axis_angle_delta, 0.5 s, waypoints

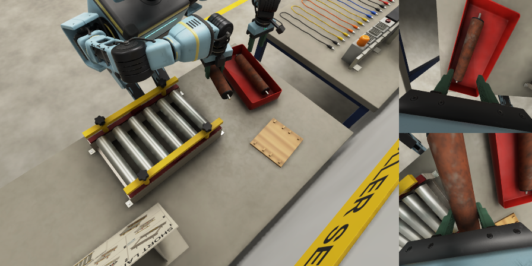R 440 31 998, 1 -1 -100, 41 91 0, 47. L 457 295 983, 0 0 -100, -24 -97 0, 54. Base. Camera 846 -516 1716, -32 37 -87, 73 69 3

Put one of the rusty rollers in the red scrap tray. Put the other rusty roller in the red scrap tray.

right position: 0.0 -0.1 0.1; gripper: 3.7
left position: 0.1 -0.1 0.0; rotation: -0.11 0.02 -0.99 0.6
base: 1.2 7.8 1.9
